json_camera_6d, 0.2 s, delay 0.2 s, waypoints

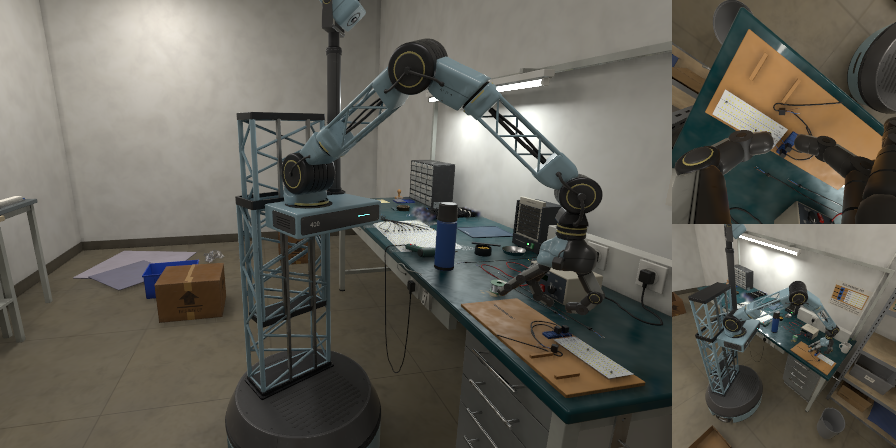R 535 200 915, 0 97 25, -70 -17 69, 24, tips 0 -25 158, 30 125 157, 0 23 160, -30 124 157. Base. Camera 548, 0 -97 -25
{"arm": {"position": [0.535, 0.200, 0.915], "rotation": [-0.710, 0.180, -0.681, -0.704, -0.175, 0.688], "gripper": 0.024, "thumb": [0.000, -0.025, 0.158], "index": [0.030, 0.125, 0.157], "middle": [0.000, 0.023, 0.160], "ring": [-0.030, 0.124, 0.157]}, "base": [0.000, 0.000, 0.000]}

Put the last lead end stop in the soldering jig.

{"arm": {"position": [0.535, 0.247, 0.926], "rotation": [-0.711, 0.173, -0.681, -0.703, -0.164, 0.692], "gripper": 0.023, "thumb": [0.000, -0.025, 0.158], "index": [0.030, 0.125, 0.157], "middle": [0.000, 0.023, 0.160], "ring": [-0.030, 0.124, 0.157]}, "base": [0.000, 0.000, -0.001]}
